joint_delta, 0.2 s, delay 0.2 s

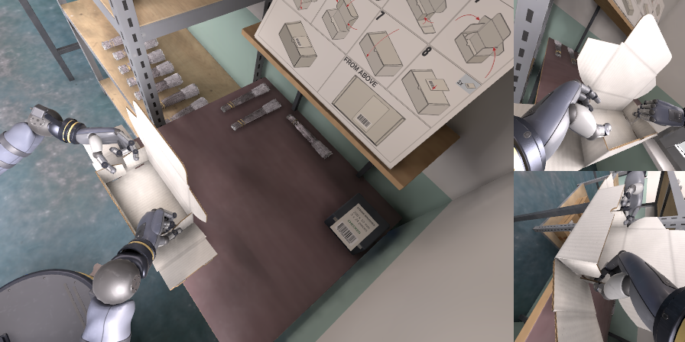R joints 40 32 -45 103 42 -59 -46, 608 -106 831, 64 -16 -76, 18 98 -5, 0, tips 13 42 124, 17 53 124, 7 45 62, -10 43 56, -22 42 51. L joints 17 12 2 90 78 -60 15, 589 119 856, 2 -96 -28, -100 0 -6, 31, tips 15 -14 124, 14 -78 125, 6 -44 74, -10 -41 66, -21 -39 60. Torso joints 617. Base. Camera 582 -327 1528, 37 30 -88, 79 -61 13

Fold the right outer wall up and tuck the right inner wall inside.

R499499500497498503499501t509512495i500495498m500500500r500500500l500500499 L477508489532473542542501t491501500i500500500m500500500r500500500l500500500 B500500500
